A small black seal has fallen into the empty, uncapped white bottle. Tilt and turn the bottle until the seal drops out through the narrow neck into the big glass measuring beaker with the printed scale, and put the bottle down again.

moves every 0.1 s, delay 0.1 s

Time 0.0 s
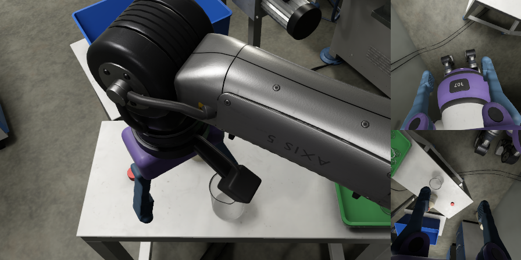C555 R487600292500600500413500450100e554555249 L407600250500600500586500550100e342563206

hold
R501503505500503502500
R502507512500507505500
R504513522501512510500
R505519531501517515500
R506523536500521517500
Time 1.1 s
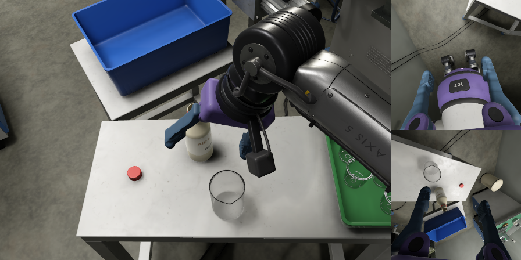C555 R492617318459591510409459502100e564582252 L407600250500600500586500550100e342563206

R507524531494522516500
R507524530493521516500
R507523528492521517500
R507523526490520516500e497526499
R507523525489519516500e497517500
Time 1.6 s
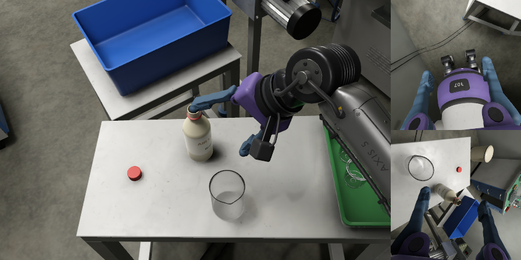C555 R497631335438576519436436543100e564606253 L407600250500600500586500550100e342563206

R506522523488519516500e495519501
R506522520486518516500
R506521519485517517500
R505520517484516517500
R505519514483514516500
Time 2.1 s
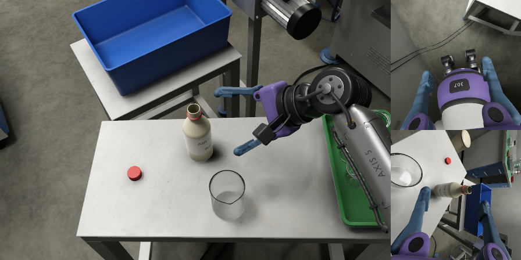C555 R500643346423559526477438575100e560618254 L407600250500600500586500550100e342563206

R504518511482513516500
R503517510481512517500
R503516508481511517500
R502514507480510517500
R502512505481508516500
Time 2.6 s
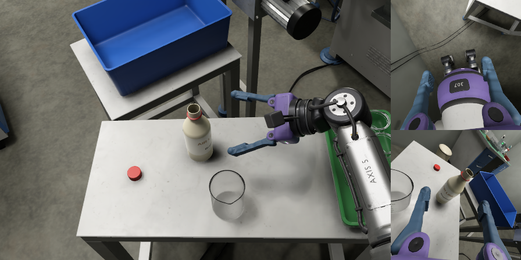C555 R502651351414543527510463592100e554628257 L407600250500600500586500550100e342563206

R501510503483506514500
R500507501485505512500
R500505500488503510500
R500504500493502506500
hold
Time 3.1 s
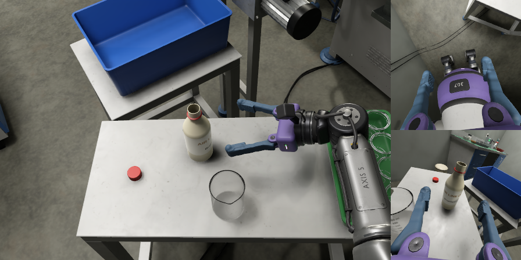C555 R503656353407526526526499596100e548634259 L406600250500600500586500550100e342563206

R500500500
R500499500500500500500
R500500500500500500486
R494504502
R485510504500500501500
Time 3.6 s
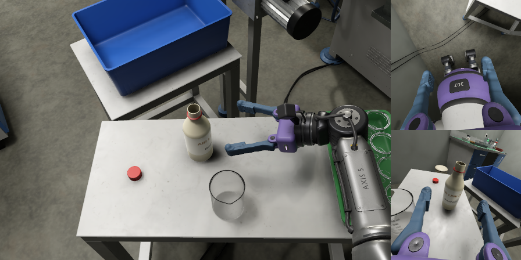C555 R503657353407526526527500596088e547634259 L407600250500600500586500550100e342563206

R473516506500500503500
R463519508501500504500
R461517509501500503500
R465512509
R474508506
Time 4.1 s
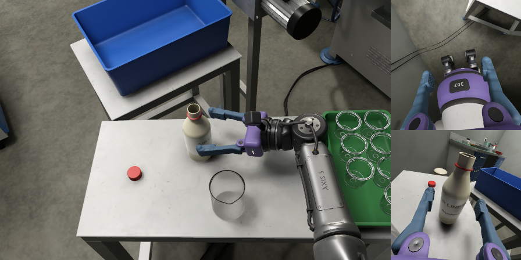C555 R486665357406521526526501596086e537640263 L407600250500600500586500550100e342563206

R484505504500500500466
R492502502
R496501501
hold
hold
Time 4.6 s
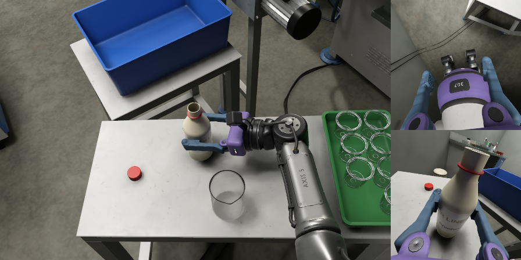C555 R479667359406521526526500596057e532642266 L406600250500600500586500550100e342563206

hold
R500500500500500500493
hold
R500500500500500500504
hold
hold
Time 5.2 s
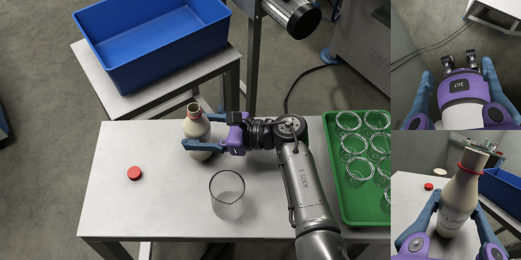C555 R479667359406521526526500596057e532642266 L406600250500600500586500550100e342563206

R501494500
R503485499
R510477496504503499500
R518473492510507498500
R524475490514510496500
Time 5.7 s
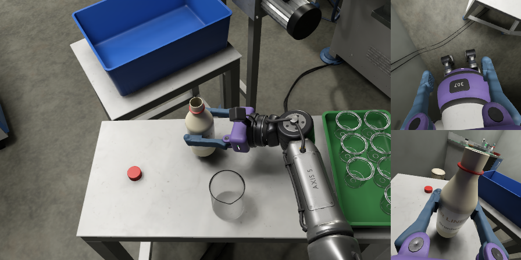C555 R482660358407521530530496595057e537641263 L406600250500600500586500550100e342563206

R525479489518512494500
R526483489520513492500
R527486488520513491500e525505462
R527489488519512490500e518506464
R527492488519511488500
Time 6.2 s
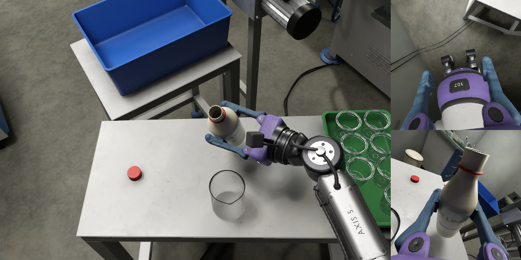C555 R495650352419519555546463581057e555640243 L406600250500600500586500550100e342563206

R527493489519511486500
R526494489518510485500
R523495490517509484500
R521496491516508484500
R517497493515507483500
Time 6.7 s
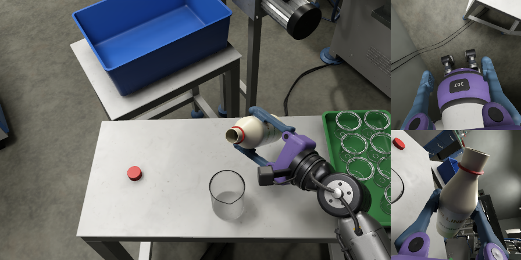C555 R510646345439517577542424549057e562642226 L407600250500600500586500550100e342563206

R513498496514506483500
R508499498512505485500
R504500498509504488500
R501500499505502493500
R500500500502500497500
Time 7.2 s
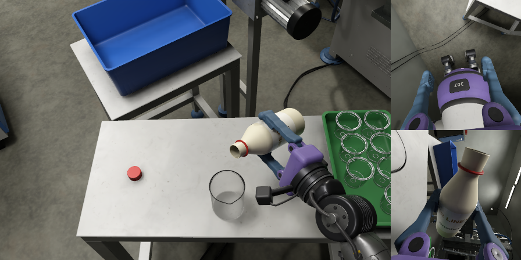C555 R516645343451514586523407529057e564641218 L407600250500600500586500550100e342563206

hold
hold
R500500500500501500500
R501501500503502495500
R503501499506502490500
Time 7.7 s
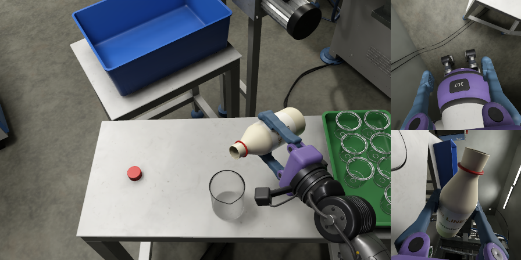C555 R516645343452514587519405526057e564641218 L407600250500600500586500550100e342563206

R503502499509502486500
R502502499511502483500e497507495
R501502498511501482500
R500501498510501481500
R497500498511500480500
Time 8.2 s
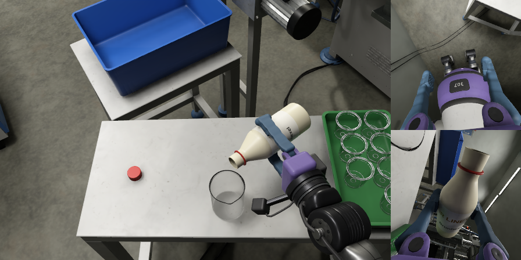C555 R517646342459512590490401509057e564641216 L407600250500600500586500550100e342563206

R495500498511499480500
R494499498511498480500
R493496498510498480500
R491495497510498480500
R490495496511498480500
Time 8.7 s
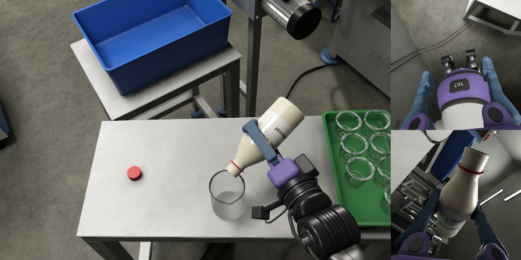C555 R513645341461510591453412489057e562644215 L407600250500600500586500550100e342563206

R490495496511498481500
R490495496509498482500
R490495496508498484500
R491495496507499487500
R492497497506499489500
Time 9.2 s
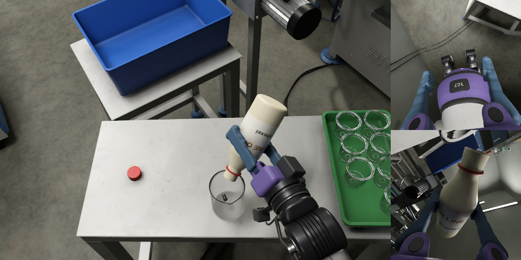C555 R508642339460507592427437474057e561646215 L407600250500600500586500550100e342563206

R493497497505499491500
R495498498504499493500
R497499498503500495500
hold
hold
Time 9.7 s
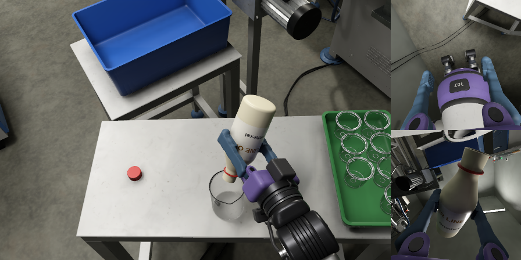C555 R505641338461506592420449469057e559648214 L407600250500600500586500550100e342563206

hold
R499499500497500504500
R499497500494500509500
R499496501491501515500
R498495502489501520500
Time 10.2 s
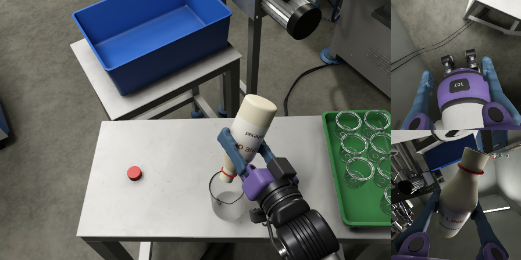C555 R505641338460507591423443471057e559649215 L407600250500600500586500550100e342563206

R497495503488502522500
R496495504488503523500
R495496505487503525500
R493497506487502525500
R492497507487502524500
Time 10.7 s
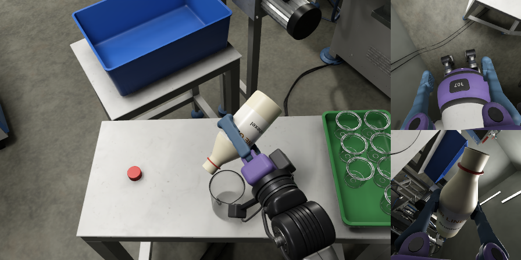C555 R503638340460510591458409492057e551656217 L407600250500600500586500550100e342563206

R492498508487502524500
R491499509487501524500
R490500509487499524500
R489501509486498524500
R489502509485497523500
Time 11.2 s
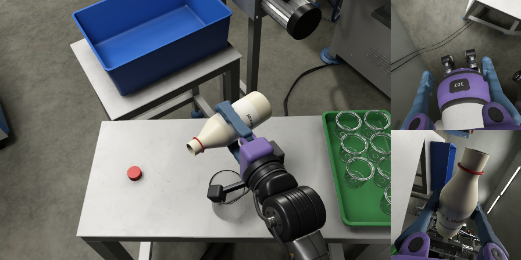C555 R498638345455513589504401516057e540663224 L407600250500600500586500550100e342563206

R488503510485495522500
R488504510484494522500e491500517
R488506509483493521500e490499517
R488507509483492520500
R488508509482491518500
